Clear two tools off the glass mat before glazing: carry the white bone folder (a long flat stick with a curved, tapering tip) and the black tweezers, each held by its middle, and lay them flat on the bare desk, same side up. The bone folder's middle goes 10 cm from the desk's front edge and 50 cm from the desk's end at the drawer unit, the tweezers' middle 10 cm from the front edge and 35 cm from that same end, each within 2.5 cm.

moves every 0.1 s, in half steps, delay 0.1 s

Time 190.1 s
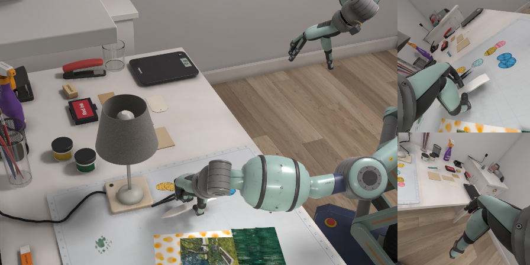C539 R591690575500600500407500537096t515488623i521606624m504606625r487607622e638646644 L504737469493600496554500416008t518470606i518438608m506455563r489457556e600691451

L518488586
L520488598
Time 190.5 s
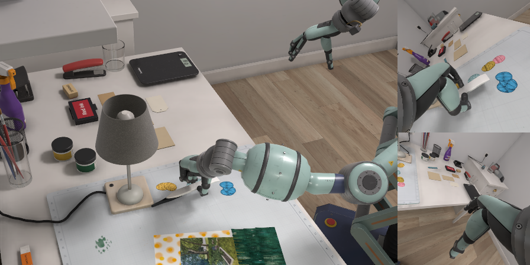C539 R591690575500600500407500537096t515488623i521606624m504606625r487607622e638646644 L507735489493600495554500416008t518470606i518438608m506455563r489457556e602697453

L520494602
L522496604t499493497
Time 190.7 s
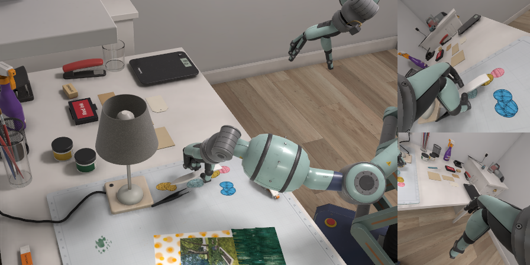C539 R591690575500600500407500537096t515488623i521606624m504606625r487607622e638646644 L508735498493600495554500416008t518470606i518438608m506455563r489457556e602698455

L522496602
L520498602
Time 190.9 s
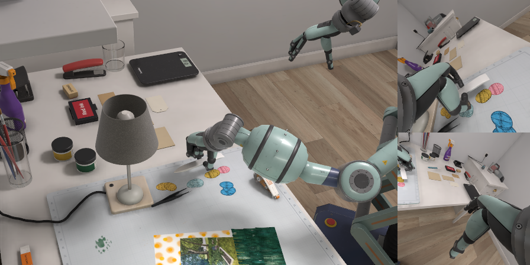C539 R591690575500600500407500537096t515488623i521606624m504606625r487607622e638646644 L511735512493600496554500416008t518470607i518438608m506455563r489457556e600701461

L520500602
L522502604
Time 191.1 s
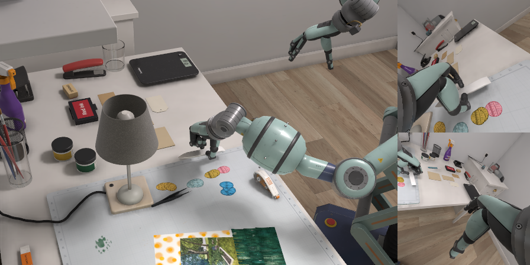C539 R591690575500600500407500537096t515488623i521606624m504606625r487607622e638646644 L512734520492600496554500416008t517470607i518438608m506455563r489457556e600701463

L522504602500500498500
L520502602
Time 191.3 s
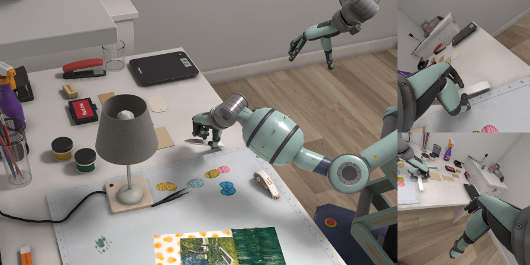C539 R591690575500600500407500537096t515488623i521606624m504606625r487607622e638646644 L515735535492600496554500416008t517470607i518438608m506455563r489457556e598703472

L520506602
L520518596
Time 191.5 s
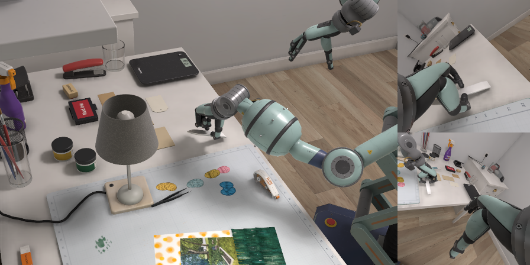C539 R591690575500600500407500537096t515488623i521606624m504606625r487607622e638646644 L516735543493600495554500416008t517470607i518438608m506455563r489457556e597704476

L518534584
L512544552
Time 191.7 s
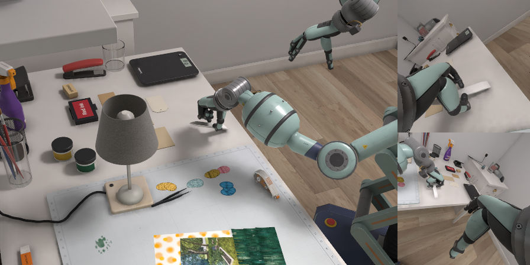C539 R591690575500600500407500537096t515488623i521606624m504606625r487607622e638646644 L518738556493600495553500415008t517470607i518438608m506455563r489457556e596706486

L508546524
L504536504
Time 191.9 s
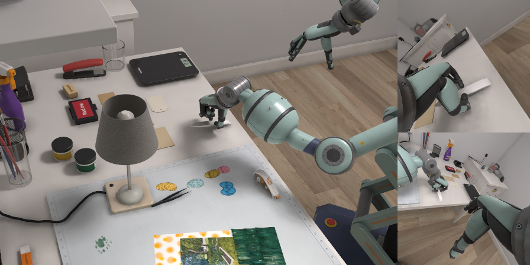C539 R591690575500600500407500537096t515488623i521606624m504606625r487607622e638646644 L519742561493600495553500415008t517470607i518438608m506455563r489457556e597706488

L504524498
L506518496
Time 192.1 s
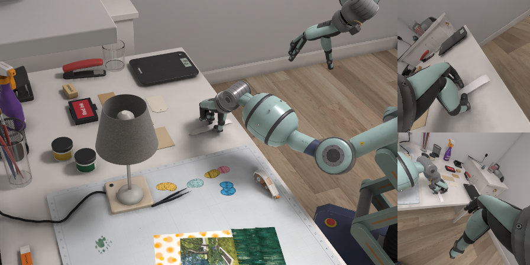C539 R591690575500600500407500537096t515488623i521606624m504606625r487607622e638646644 L519746562492600496553500415008t517470607i518438608m506455563r489457556e598707489

L504516498
hold
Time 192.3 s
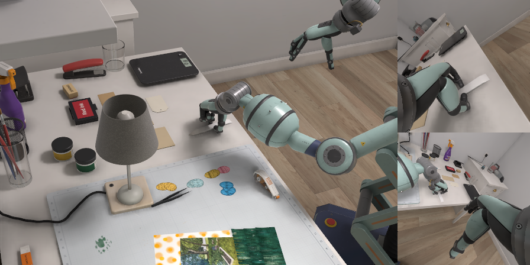C539 R591690575500600500407500537096t515488623i521606624m504606625r487607622e638646644 L519747562492600496553501415008t517470607i518438608m506455563r489457556e598708489

hold
L504506496t500494498i501507497
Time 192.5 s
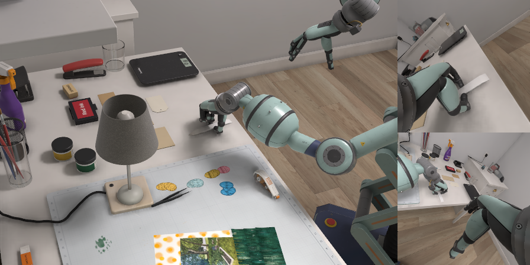C539 R591690575500600500407500537096t515488623i521606624m504606625r487607622e638646644 L519747562492600496553501415008t517470607i518438608m506455563r489457556e598708489

L504504496t500498499i500503499
L504500496t500501500i500499500
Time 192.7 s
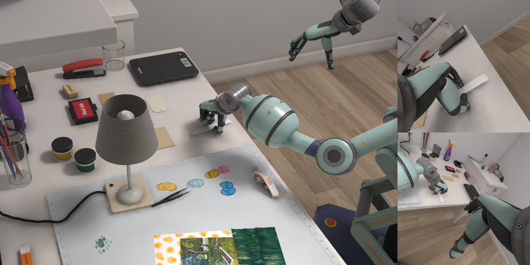C539 R591690575500600500407500537096t515488623i521606624m504606625r487607622e638646644 L519747562492600496553501415008t517470607i518438608m506455563r489457556e598708489

L504496496
L502486498t500502500i500499500
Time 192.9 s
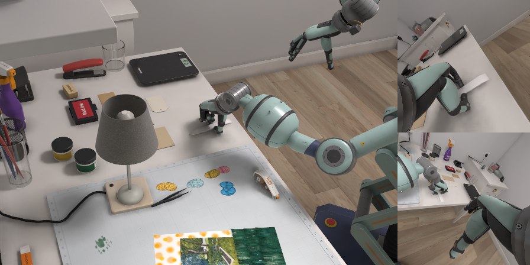C539 R591690575500600500407500537096t515488623i521606624m504606625r487607622e638646644 L519747562493600496553500415009t517470607i518437608m506455563r489457556e598708489

L502474496t500502500i500499500
L500454492500498500500t500504500i500497500m500500501e482474508
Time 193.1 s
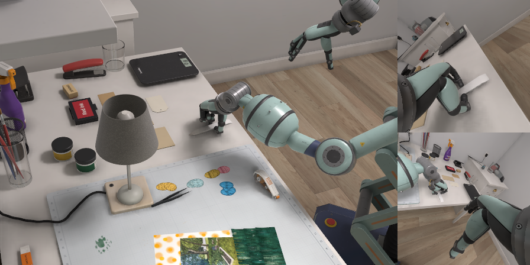C539 R591690575500600500407500537096t515488623i521606624m504606625r487607622e638646644 L519745562493600495553500415011t517471607i518436608m506455563r489457556e597707488

L496444480500498502500t500504500i499495500m500501505r500502505
L484452448498498504500m500502507r501501505
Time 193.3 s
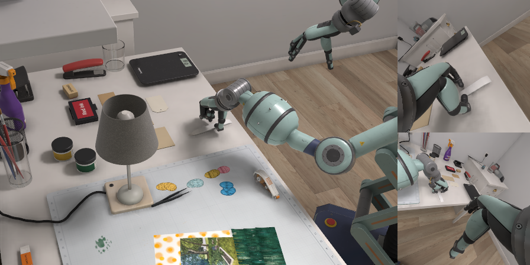C539 R591690575500600500407500537096t515488623i521606624m504606625r487607622e638646644 L519740561492600495554500416014t517474607i518435608m506455564r489457556e596705486

L474470420496496504500t500501500m500501508r501501505
L468486404496496506500m500500506r500501505
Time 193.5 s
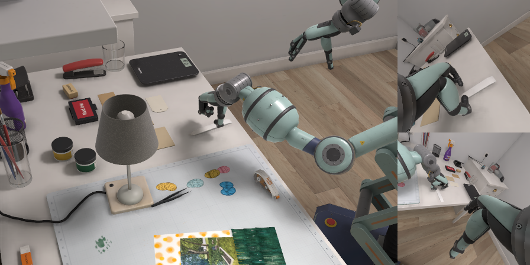C539 R591690575500600500407500537096t515488623i521606624m504606625r487607622e638646644 L517736556491599495555500416016t517475607i517432608m506456567r490459560e595704484

L466496400496496506500r500501505
L466502400494496506500m500500502
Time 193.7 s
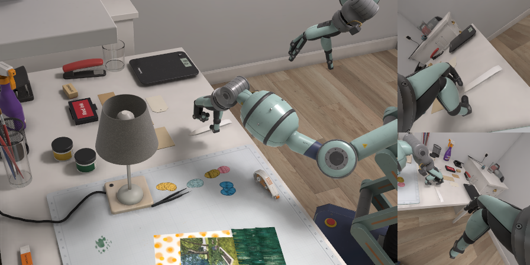C539 R591690575500600500407500537096t515488623i521606624m504606625r487607622e638646644 L513735546489599493556500417016t517476607i517431608m506457572r490459562e596702479

L466502402494496508500
L466502402496494508500r500500501
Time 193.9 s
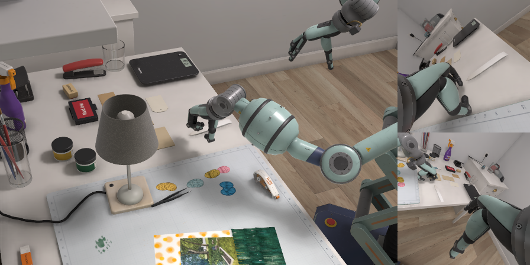C539 R591690575500600500407500537096t515488623i521606624m504606625r487607622e638646644 L508735533487599490557499418017t517476607i517431608m506457574r490460565e596701471

L466502400496494506500
L464502398496496506500
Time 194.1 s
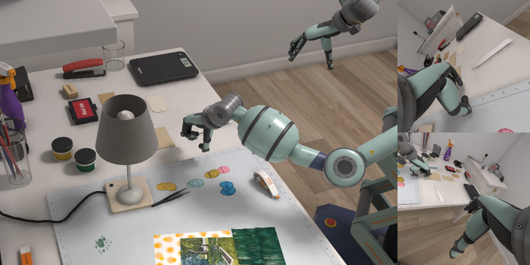C539 R591690575500600500407500537096t515488623i521606624m504606625r487607622e638646644 L504736522484598488559500419017t517476607i517431608m506457574r490460566e597699467

L466502400494496508500
L466502402494494508500
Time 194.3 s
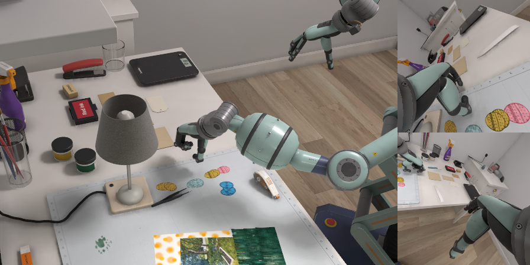C539 R591690575500600500407500537096t515488623i521606624m504606625r487607622e638646644 L499736511482598486560500420017t517476607i517431608m506457574r490460566e597698464

L468502404496494508500
L468500406496496508500
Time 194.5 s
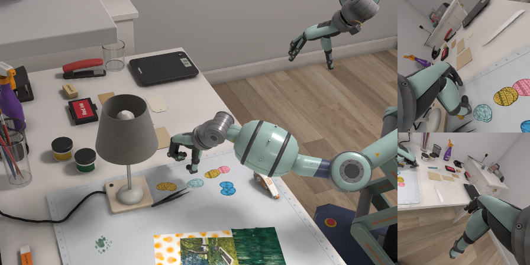C539 R591690575500600500407500537096t515488623i521606624m504606625r487607622e638646644 L496737503481597484561499421017t517476607i517431608m506457574r490460566e597697463

L472500410496496506500
L480500430496496504500
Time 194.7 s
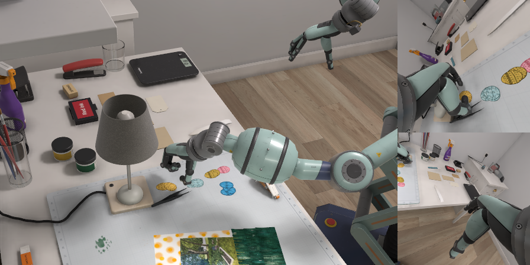C539 R591690575500600500407500537096t515488623i521606624m504606625r487607622e638646644 L491737490478596482563500422017t517476607i517431608m506457574r490460566e596694461

L488500452498498504500
L496500476
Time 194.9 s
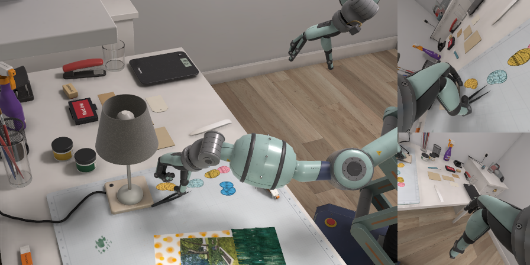C539 R591690575500600500407500537096t515488623i521606624m504606625r487607622e638646644 L488737483477596481564500423017t517476607i517431608m506457574r490460566e595692461

L504498492
hold
